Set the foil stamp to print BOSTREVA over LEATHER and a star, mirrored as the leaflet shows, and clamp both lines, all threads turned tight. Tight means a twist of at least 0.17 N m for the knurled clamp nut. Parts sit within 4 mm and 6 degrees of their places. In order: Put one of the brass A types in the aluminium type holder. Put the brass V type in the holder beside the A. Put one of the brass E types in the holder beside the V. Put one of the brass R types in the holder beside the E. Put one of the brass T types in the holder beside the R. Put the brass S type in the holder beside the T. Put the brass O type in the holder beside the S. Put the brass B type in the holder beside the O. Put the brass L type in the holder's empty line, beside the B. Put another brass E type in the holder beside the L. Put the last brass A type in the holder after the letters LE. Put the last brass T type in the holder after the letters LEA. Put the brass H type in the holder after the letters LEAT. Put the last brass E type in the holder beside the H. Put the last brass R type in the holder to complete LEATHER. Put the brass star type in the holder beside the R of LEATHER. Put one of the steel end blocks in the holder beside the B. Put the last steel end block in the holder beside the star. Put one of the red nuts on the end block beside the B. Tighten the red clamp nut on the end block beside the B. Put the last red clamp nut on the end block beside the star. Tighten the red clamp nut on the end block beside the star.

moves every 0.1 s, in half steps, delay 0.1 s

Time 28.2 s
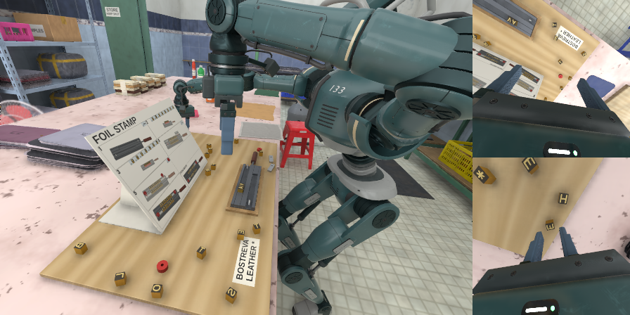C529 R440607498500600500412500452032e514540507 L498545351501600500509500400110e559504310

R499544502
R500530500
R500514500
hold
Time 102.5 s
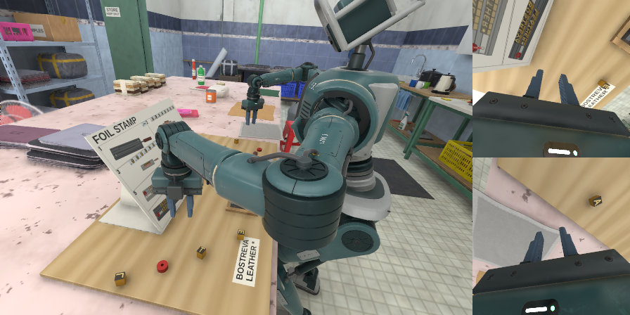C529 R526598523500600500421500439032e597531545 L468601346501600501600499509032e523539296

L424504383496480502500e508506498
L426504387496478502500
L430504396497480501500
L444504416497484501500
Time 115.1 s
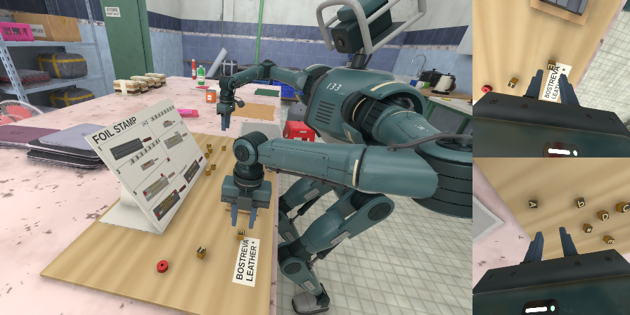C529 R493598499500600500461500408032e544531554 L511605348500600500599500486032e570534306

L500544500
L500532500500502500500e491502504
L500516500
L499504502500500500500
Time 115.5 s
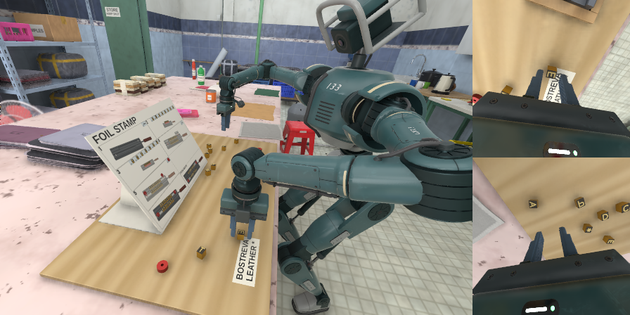C529 R493598499500600500461500408032e544531554 L511613348500600500599500485032e569535306

hold
L500500500
L500500500500500500477
hold
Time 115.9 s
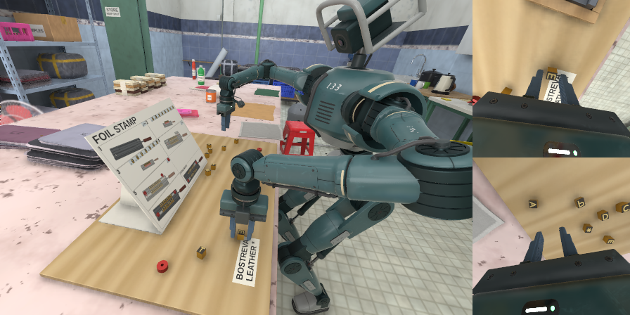C529 R493598499500600500461500408032e543531554 L511613348500600499599500486031e568535306

hold
hold
hold
hold
L501484498
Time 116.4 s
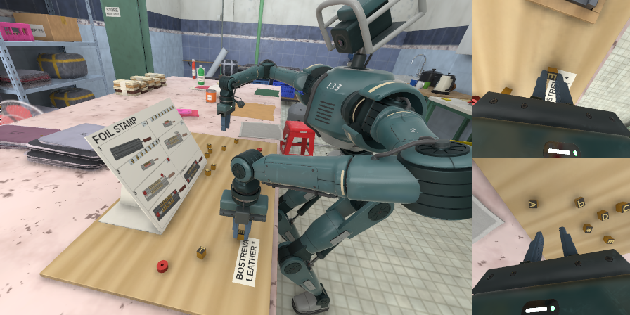C529 R493598499500600500461500408032e543531554 L511613348500600499599500486017e568535306

L502464504
L505444528
L511434557
L519450591
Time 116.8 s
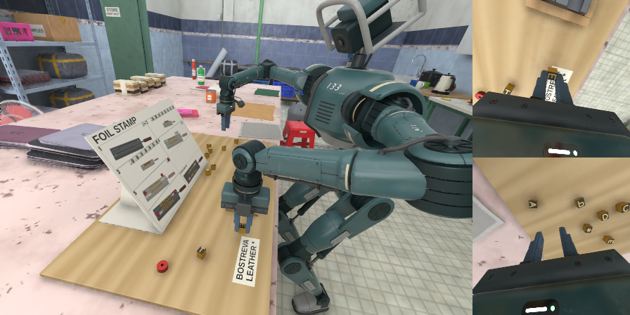C529 R493598499500600500461500408032e543531554 L512604352500600499599500486017e568532307

L525474618e437478533
L527492630503502499500e423478546
L528498633e416482558
L528500633503504499500
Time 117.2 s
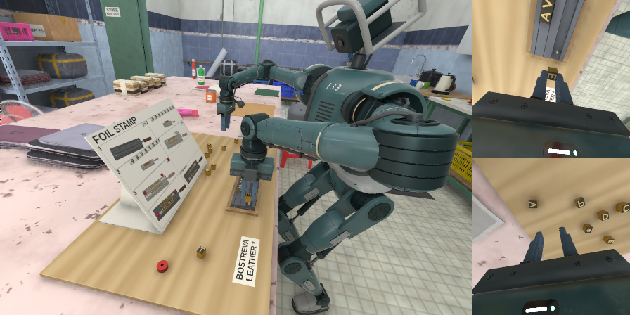C529 R493598499500600500461500408032e543531554 L518599381500600499599500485017e552528317

L529502631
L528504624502504501500
L525502611
L518502582503502499500e454496568
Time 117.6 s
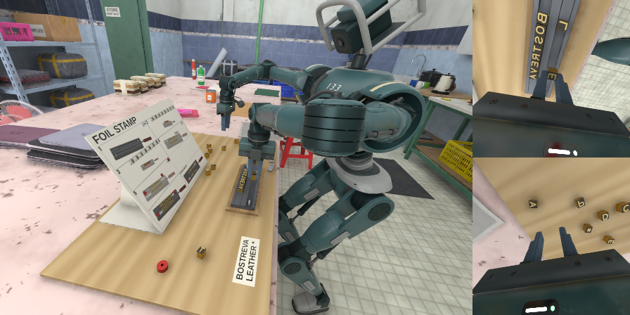C529 R493598499500600500461500408032e543531554 L523600405500600499598500482017e534527336

L508502551
L503500523
hold
hold
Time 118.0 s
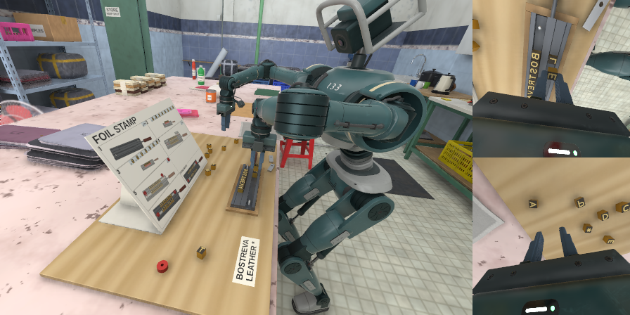C529 R493598499500600500461500408032e543531554 L525600415500600500598500482017e531526342

hold
hold
L498508496497500501500
L494516494
L496526495
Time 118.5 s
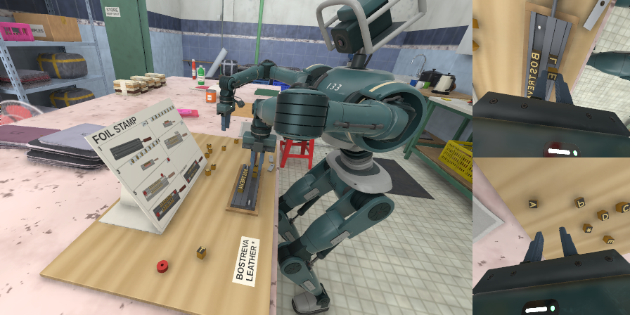C529 R493598499500600500461500408032e544531554 L525601414500600499598500482017e530527342

L498532499
L502528501
L500522500
L500518500
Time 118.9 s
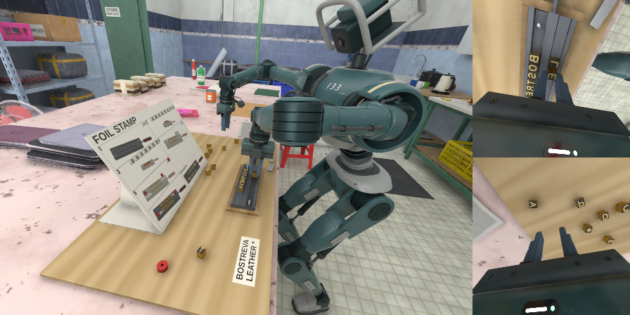C529 R493598499500600500461500408032e544531554 L524608414500600499598500482017e530531342

L500514500
L501510503
L502508505
hold
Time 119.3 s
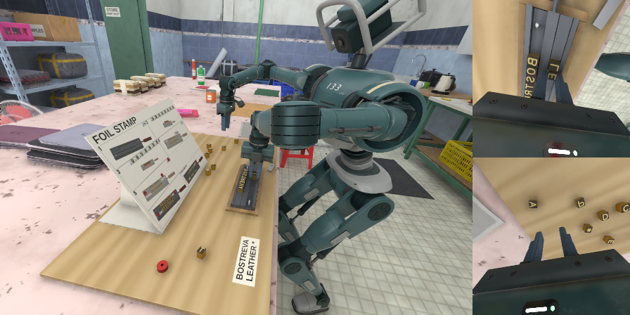C529 R493598499500600500461500408032e544531554 L525610414500600499598500482017e529532343

hold
hold
L500504500500502500510
L500504500500502500508
hold
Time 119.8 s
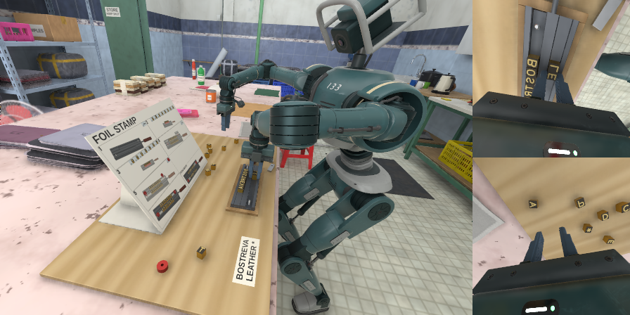C529 R493598499500600500461500408032e544531554 L525610414500600499598500481026e529532343

hold
R507502499500504500500 L500492500
R519504499500510500500 L500478500
R538510501500518500500 L494464487500498500500
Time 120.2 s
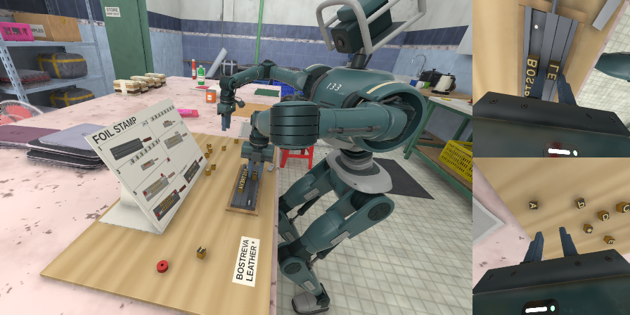C529 R495599499500600500458500409032e544531555 L524608414500600499598500481025e529531343

R559514501500528500500 L483452465500494500500
R562516501500530500500 L468456436500484500507
R547512499500524500500 L455472410500472500500e551480430
R526506499500514500500 L446488393500460500500e560494423
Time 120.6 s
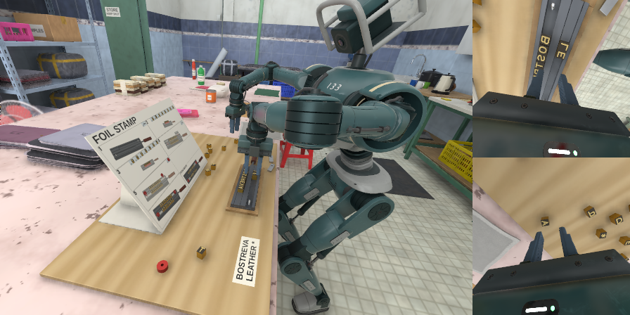C529 R507601499500600500441500419032e551533559 L518600402500600499600500493032e537527331

L443496390500450500500e559502432
R502502501 L445502391500446500500
L445504391499444502500
L446506389499444502500
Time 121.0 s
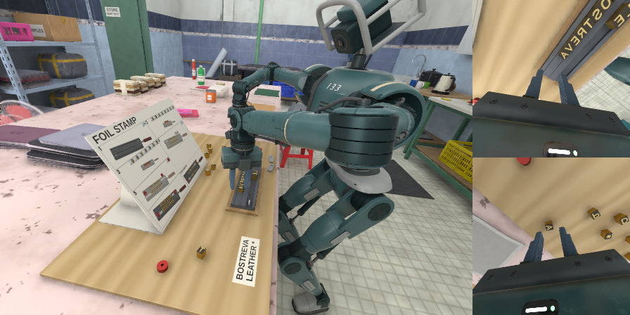C529 R508602499500600500439500420032e552534560 L506600377500600500595500532032e550528318

L445506391500444500500
L445506391500444500500
L445506391497444501500
L447506394497446501500e507500495
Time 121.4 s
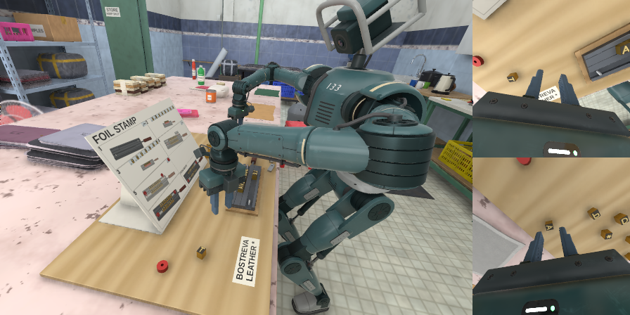C529 R508602499500600500440500420032e552534560 L494601353500600500573500569032e556531313

L453504404500452500500
L462502425499462502500
L475504451499474502500
L484502475499486502500
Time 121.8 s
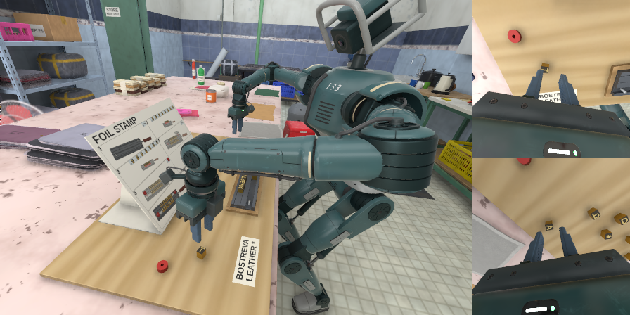C529 R508602499500600500440500420032e551534560 L486602337500600500549500587032e556531313

hold
hold
L500500500
hold
R502508501
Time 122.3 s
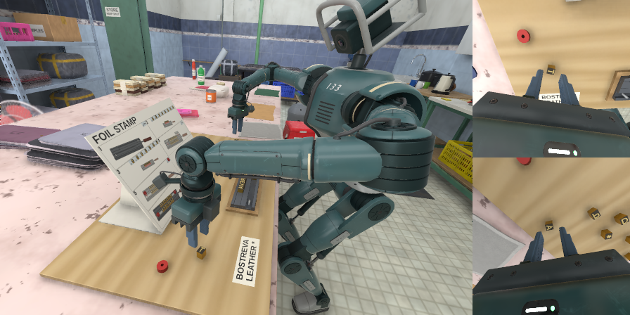C529 R508602499500600500440500420032e551534560 L485602336500600500547500588032e555532314

R506526501
R508540502
R506544501
R502540501
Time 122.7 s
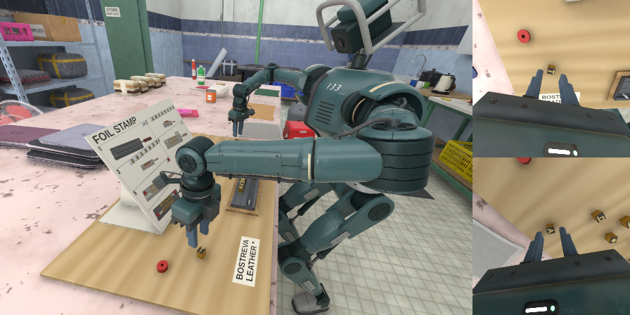C529 R510609500500600500440500420032e551536560 L485602336499600500547500588032e555532314

R502532501
R500520500
R500510500
R500504500
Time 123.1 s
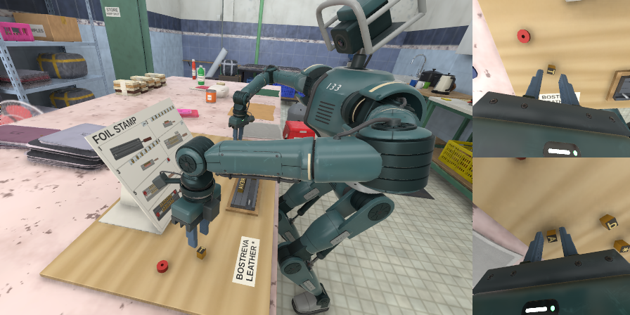C529 R510614500500600500440500420032e551538559 L485602336499600500547500588032e555532314

R500502500
R500500500500502500477
hold
R500500500
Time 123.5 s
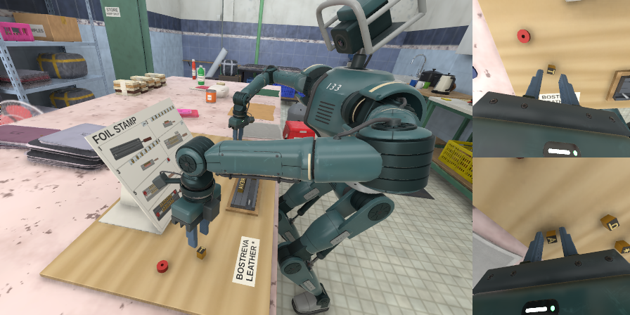C529 R510614500500600500439500421027e551538559 L485602336499600500547500588032e555532314

hold
hold
hold
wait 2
R500486500e499490497
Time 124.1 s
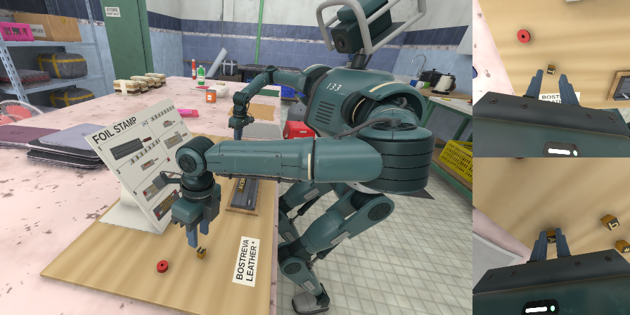C529 R510614500500600500439500421017e551538559 L485602336499600500547500588032e555532314

R500468496e502484501
R503448479e495478497
R509438457501504498500
R515448421501516498500
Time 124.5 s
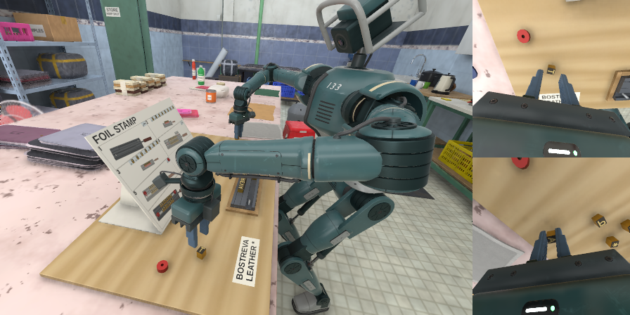C529 R511604495500600500438500422017e549533558 L485602336499600500548500588032e555531314

R520470392500526500500
R522488377498536499500
R523494375497546501500e413488407
R524498373497550501500e419486399
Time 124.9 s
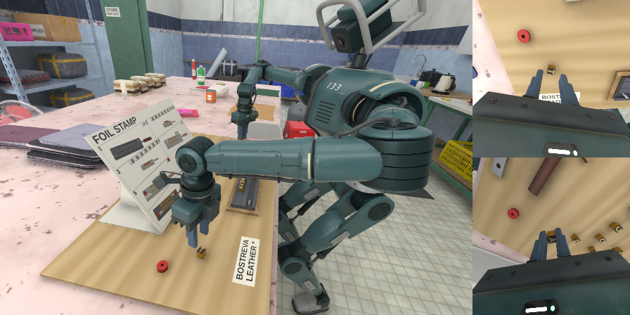C529 R516600467500600501417501444017e531530542 L485602336499600500548500588032e555531314

R523500375497550501500
R523502375498552499500
R523502375498552499500
R523502375497552501500
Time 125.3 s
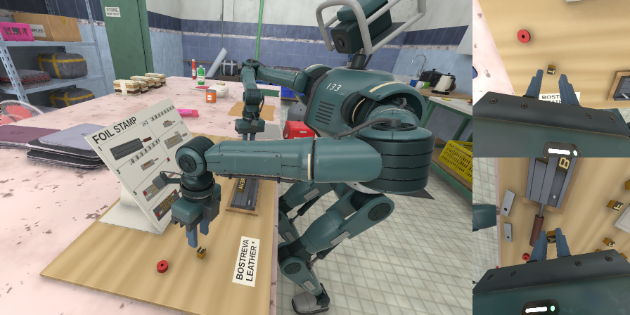C529 R520600443501600501403501475017e516530516 L485602336499600500548500588032e555532314

R523502378497550501500
R523502387498546499500
R519502401498542499500e494498400
R511500428500530500500e500498427
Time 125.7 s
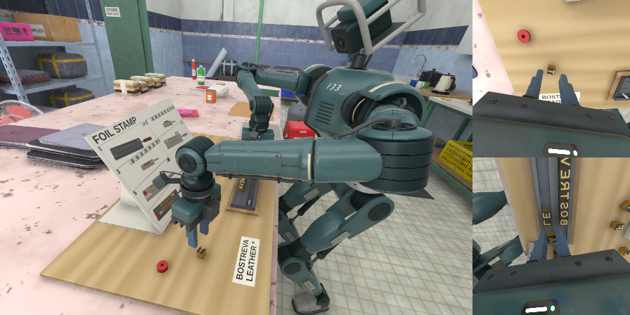C529 R525601418501600500400501509017e513531491 L485602336499600500547500588032e555531314

R506500457499518502500
R502500480497510501500
hold
R500500500500500500500
